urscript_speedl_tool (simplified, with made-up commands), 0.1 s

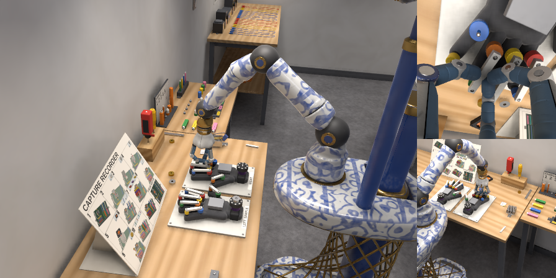R 0 951 1314, -2 100 -2, -33 -3 -94, 6, tips 0 -16 133, 7 6 130, -4 5 131. Base. Camera 1013, 1 54 84, 100 -3 0

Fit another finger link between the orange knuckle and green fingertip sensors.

speedl(in_tool([0.000, 0.000, 0.000, 0.00, 0.00, 0.00]), a=5)
rq_move(255)
set_thumb([0.000, -0.050, 0.040])
set_index([0.070, 0.040, 0.060])
set_middle([-0.080, 0.040, 0.060])
set_base([0.000, 0.000, 0.00])
